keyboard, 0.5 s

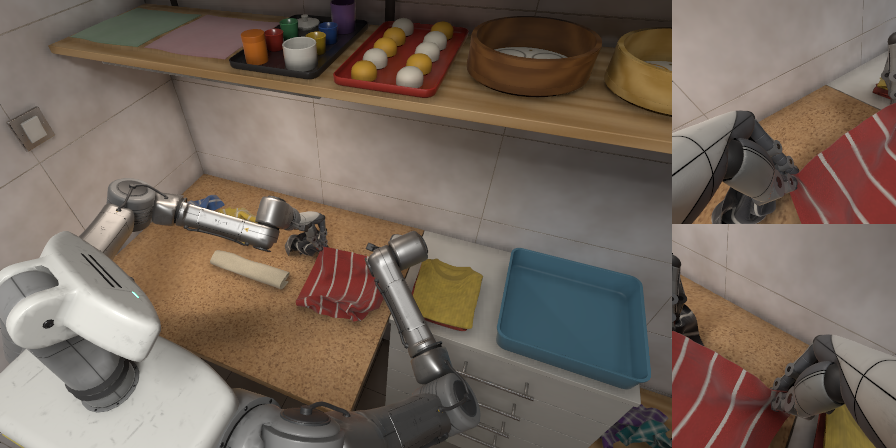R 101 917 775, -24 97 7, 30 0 96, 0, tips 18 45 135, 28 54 136, 8 53 136, -11 46 60. L -94 917 863, 22 97 -13, -52 0 -86, 0, tips 17 -41 134, 26 -51 135, 8 -51 135, -11 -47 60. Base. Camera 1806, -4 69 72, 100 5 0

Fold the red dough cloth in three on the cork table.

R> d7 f13 w16 k1 L> d7 f13 w16
